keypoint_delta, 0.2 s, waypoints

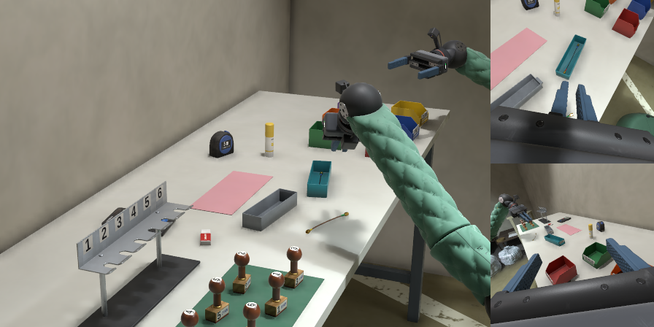R 478 535 2348, -80 10 -58, -59 -6 80, 110. L 219 582 1770, -10 68 73, 100 7 7, 15. Camera 746, 0 33 94, 100 0 0

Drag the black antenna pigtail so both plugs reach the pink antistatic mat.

R500500500501500501501500501 L476515553515515483525517490
